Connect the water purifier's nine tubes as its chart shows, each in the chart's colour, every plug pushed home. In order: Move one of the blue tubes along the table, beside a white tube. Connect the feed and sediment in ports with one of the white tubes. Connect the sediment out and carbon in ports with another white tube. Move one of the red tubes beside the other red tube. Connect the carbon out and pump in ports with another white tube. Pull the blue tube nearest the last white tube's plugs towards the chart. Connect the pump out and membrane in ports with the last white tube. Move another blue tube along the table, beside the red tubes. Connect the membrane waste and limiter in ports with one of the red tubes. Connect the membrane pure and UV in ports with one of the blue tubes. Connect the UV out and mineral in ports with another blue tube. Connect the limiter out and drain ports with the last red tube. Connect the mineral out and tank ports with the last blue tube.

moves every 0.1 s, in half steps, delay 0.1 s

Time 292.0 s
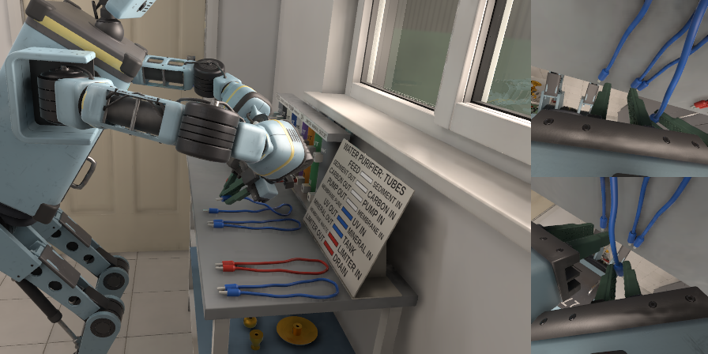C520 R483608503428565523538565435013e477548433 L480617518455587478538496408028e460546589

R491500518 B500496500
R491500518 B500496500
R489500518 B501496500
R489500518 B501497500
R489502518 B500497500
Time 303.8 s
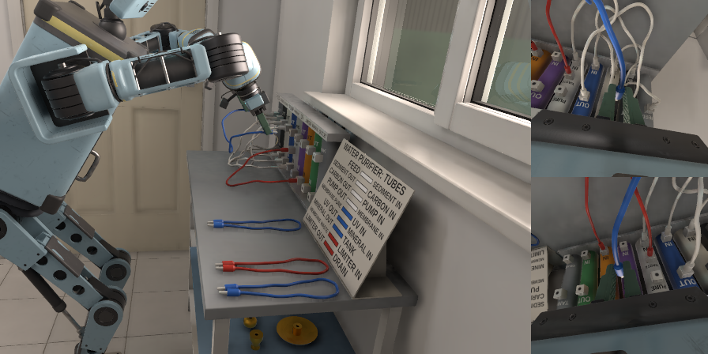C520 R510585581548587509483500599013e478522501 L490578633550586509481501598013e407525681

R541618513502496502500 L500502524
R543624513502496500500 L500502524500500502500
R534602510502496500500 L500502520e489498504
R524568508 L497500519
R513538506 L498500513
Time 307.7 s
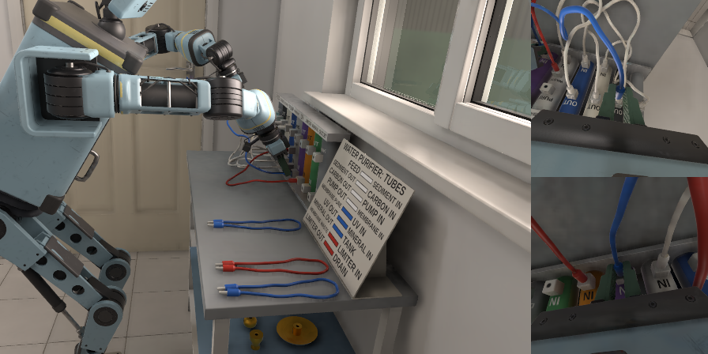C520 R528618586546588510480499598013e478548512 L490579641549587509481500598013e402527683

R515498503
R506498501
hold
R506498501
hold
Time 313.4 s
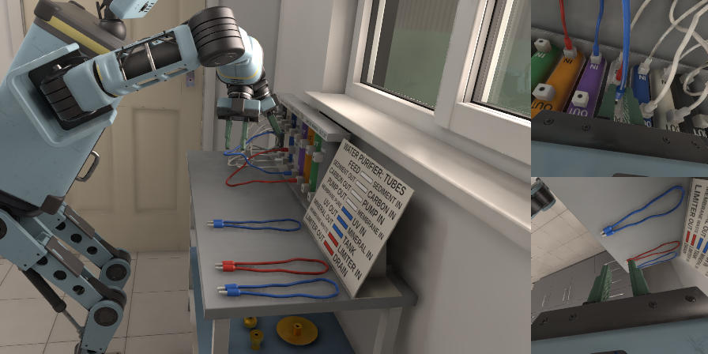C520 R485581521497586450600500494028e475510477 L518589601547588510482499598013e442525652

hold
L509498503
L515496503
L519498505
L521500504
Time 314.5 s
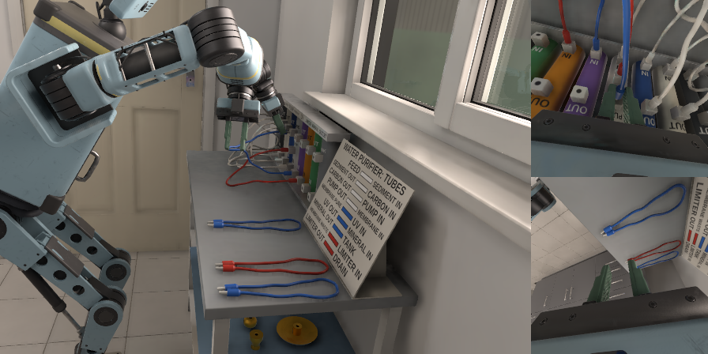C520 R485581521497587450600500494028e475510477 L522589602547588510482499598013e443526650

L521500504
L527500505
L532500506
L528500507
hold
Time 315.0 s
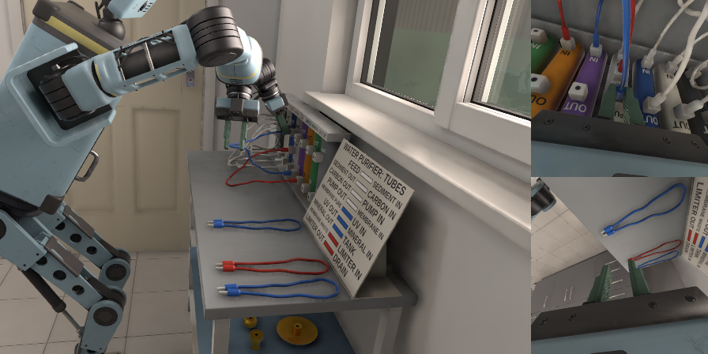C520 R485581521497587450600500494028e475510477 L524589602545589510482499598013e444527648

L513500504501500494500
L502500502
L500500500
R500500500
hold
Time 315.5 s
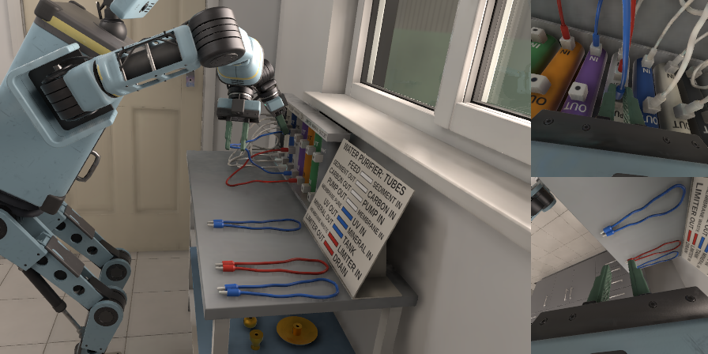C520 R485581521497587450600500494028e476510477 L524589602547588510482499598013e444526649

hold
L502500500500500498515
hold
hold
hold
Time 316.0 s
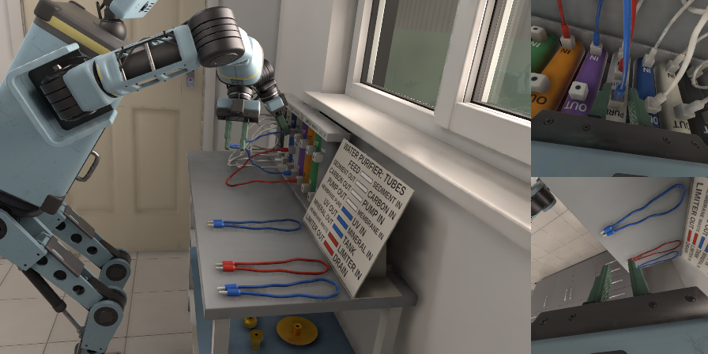C520 R485581521497587450600500494028e475510477 L524589602548587510482499598028e444526649

R500500500500502500500 L498498500
R498502500500504500500 L496494501
R498504500502508500500 L490486500
R496506501504516499500 L472478503500496500500
R492506503506524499500 L451470511500490500500
R489508504506532499500 L428468527500482500500
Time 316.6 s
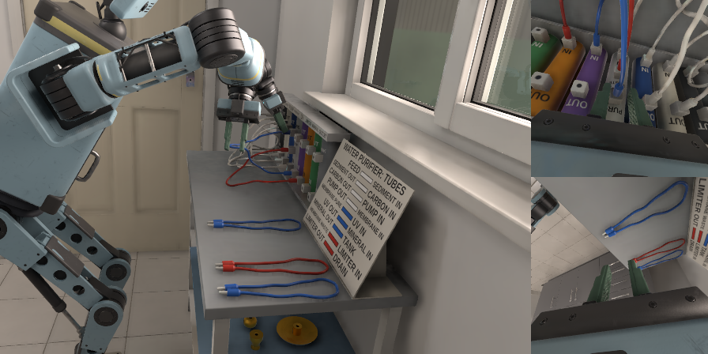C520 R485582521494587451599500487028e476511476 L521586602548587510481499598028e442525651

R489510506506536499500 L410470541500474500500e451468545
R489512506508538499500 L406478533502462500500e462464527
R489512508508538497500 L411488514504450501500
R489514506508538497500 L425500491507436505500
R487514508508538497500e497500486 L439510479508426509500
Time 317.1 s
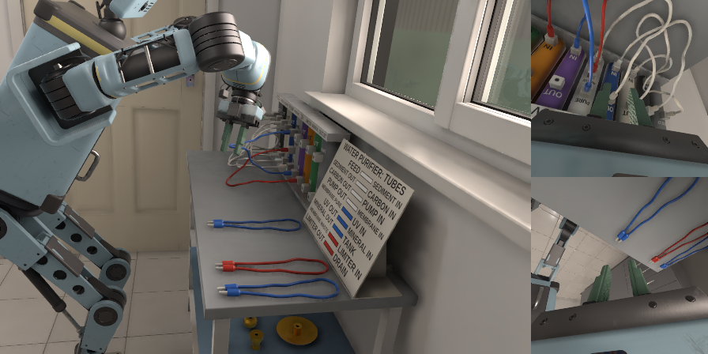C520 R482584523480590461589500455028e476513473 L499579610544586525453499588028e433516659

R490512510507538495500 L449516467508418511500
R488510510507538495500 L454520462506414513500e557502410
R488512510505536495500 L458522459505414515500e549502412
R488512510505536495500 L460522457505414515500e538500418
R488512512505538495500 L460520457503412514500e529510438
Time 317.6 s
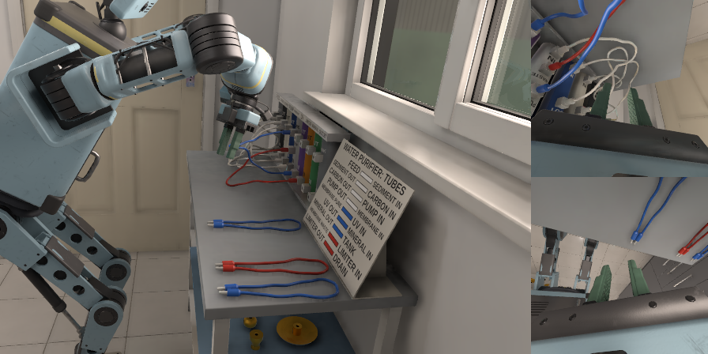C520 R478588526473593475568500427028e476513469 L485583602505586551406487532028e446515639

R488512510505538493500 L460520459499412514500e523524461
R490510510505538493500 L460520459495414515500
R490512510505538493500 L460520459494414513500
R488512510505538493500 L462520458492414512500
R488510510503536493500 L462518458490416512500
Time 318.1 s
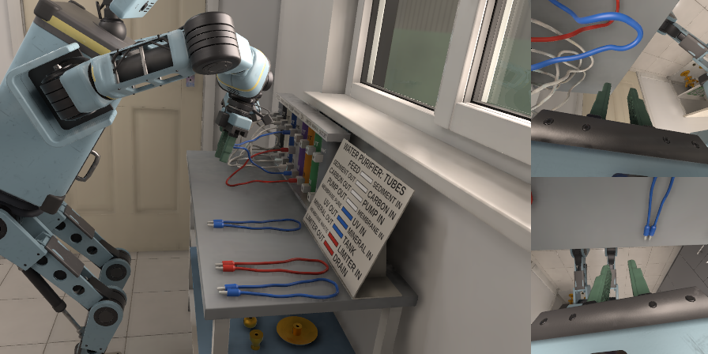C520 R475591529472595489537500407028e475513464 L474588590457584533415475454028e451521630

R491508508501532494500 L467516461492424510500e489516541
R491508506501526494500 L472514469491436508500e486518545
R492506503501520496500 L480510477492456503500e487520541
R496504503502512498500 L487506484496472501500e489510528
Re501504496 L496500491498486500500
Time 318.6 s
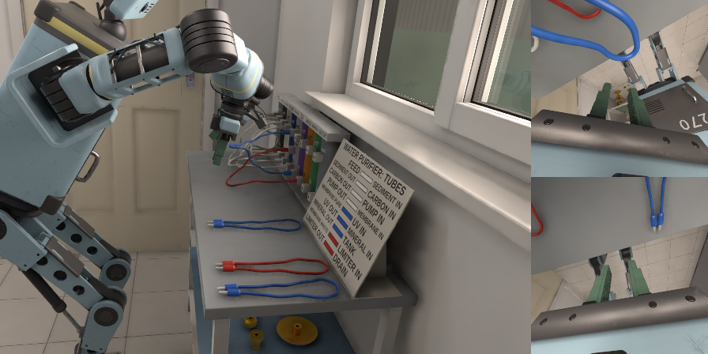C520 R473593531475597498510500401028e473512462 L465593581441581494460465415028e449527640

R500502500500502500500
hold
hold
hold
hold
B500498500
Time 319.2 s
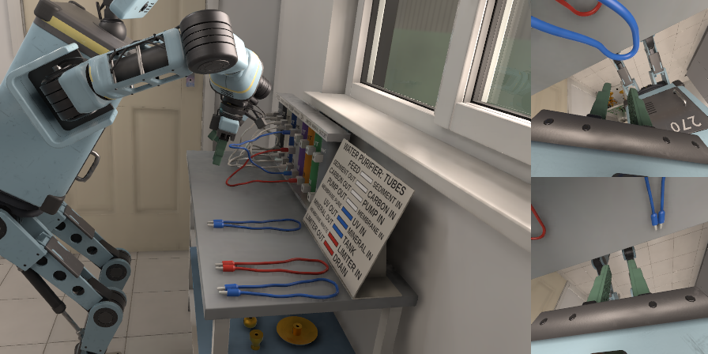C520 R473593531475597499508501400028e473512461 L465593580442581489466464413028e448527642

B500493500
B500485500
B500478500
B500472500
B500469500
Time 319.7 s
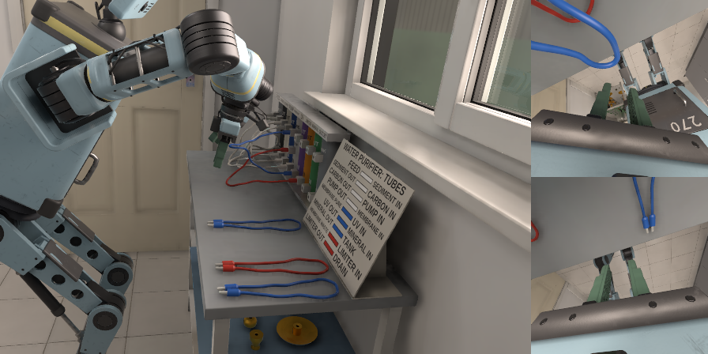C520 R474593524475597499508501400028e475512456 L466593573442581489466464413028e449527636

L500500500 B499468500
B499468500
B500471500
B500475500
B500481500
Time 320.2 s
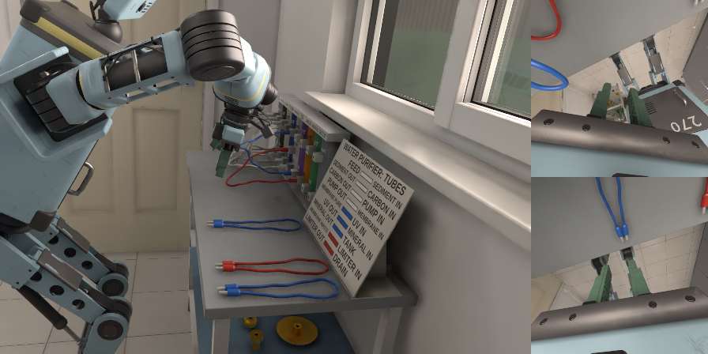C520 R477593507475597499508501400028e478512439 L469593556442581490466464413028e453527619

B500488500
hold
hold
R500504502 B500500500
R508520499499500506500
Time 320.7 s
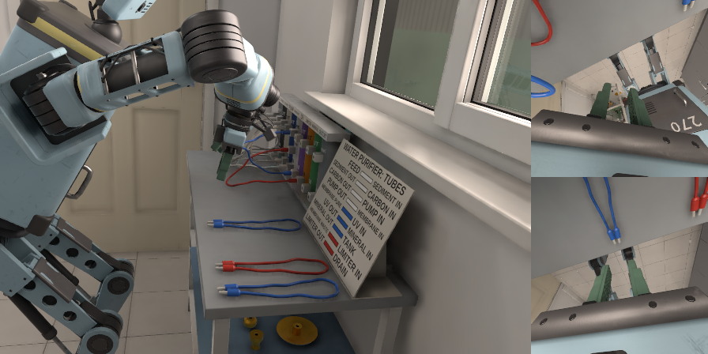C520 R478593503475597499508501400028e479512434 L470593552442581489466464413028e454527614

R517542495498500513500
R528566497498500521500
R535584500498500525500
R538592497496500525500
R536588496496500523500
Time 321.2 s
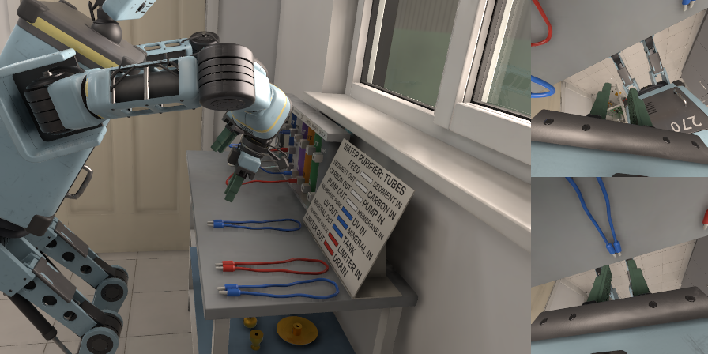C520 R485609502460591497508501400028e484524437 L470593552442581489466464413028e454527614

R524578496499500516500
R510564498499500508500
R503544495e504526513
R502526489e500506500
R502510479
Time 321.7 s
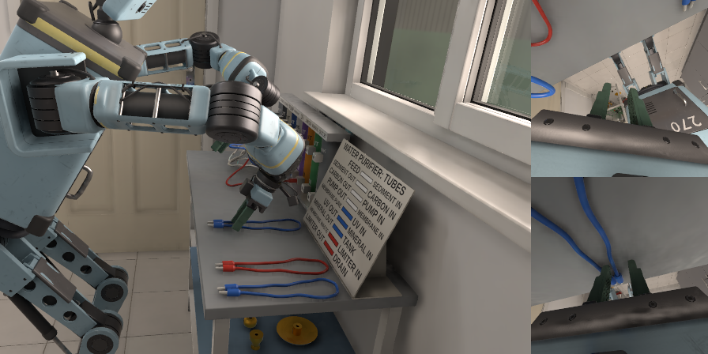C520 R489626501450586496508500400028e488541444 L470593552442581490466464413028e454528614

R503500471
R500484478
R494468489
R474458501
R454458504
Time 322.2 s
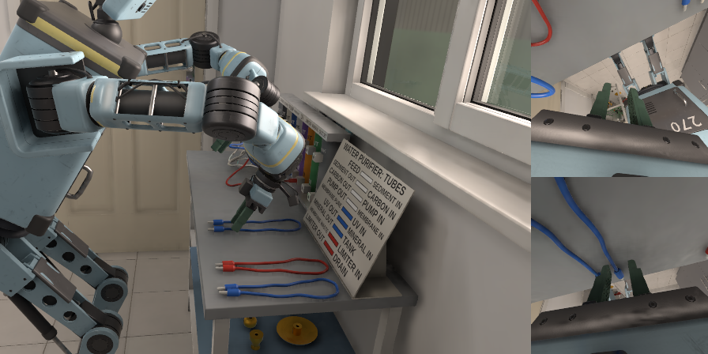C520 R489623496450587496507500400028e487538439 L470593552442581489466464413028e454527614

R450466505
R460476503500500502500
R478488502
hold
hold
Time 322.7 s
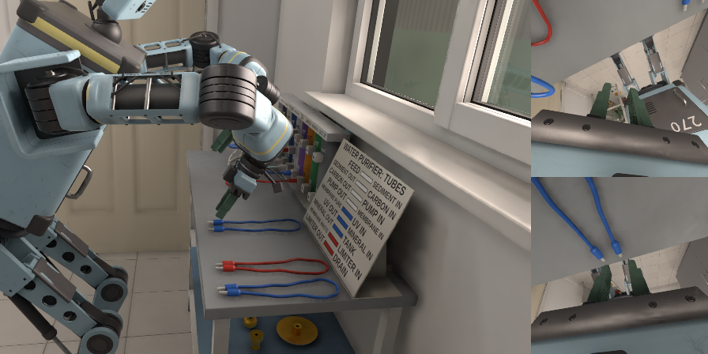C520 R479616497450586496508500400028e485532435 L470593552442581489466464413028e454527614

hold
R500506500500498500500
R500514500500496500500
R500526500500494500500
R502536500500492500500
R502542500500490500500
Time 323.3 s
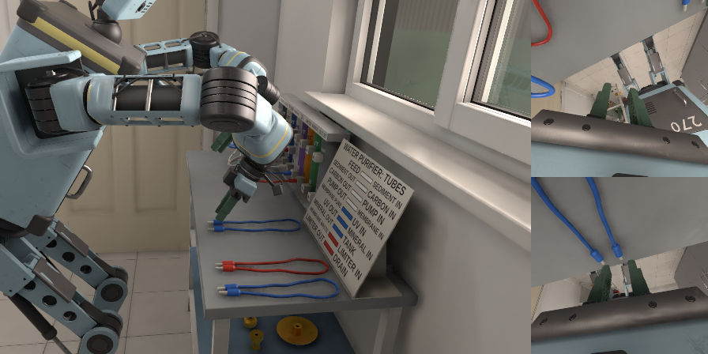C520 R479619497450586495510500401028e486534436 L470593552442581489466464413028e454527614

R502540500500492500500
R502530500500494500500
R500518500500496500500
R500508500
Re501498508
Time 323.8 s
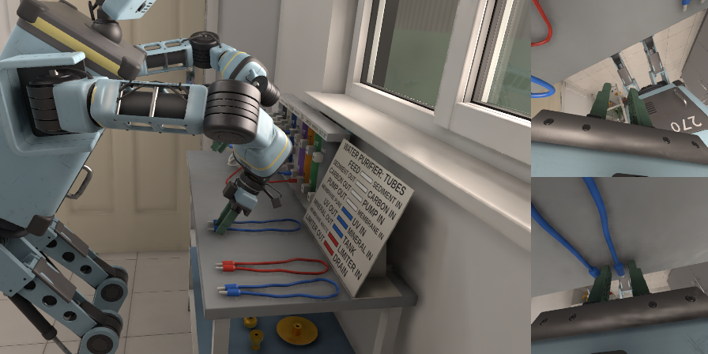C520 R479627497450586492517500401028e487540440 L470593552442581490466464413028e454527614

hold
hold
R500506500500500498472
hold
hold
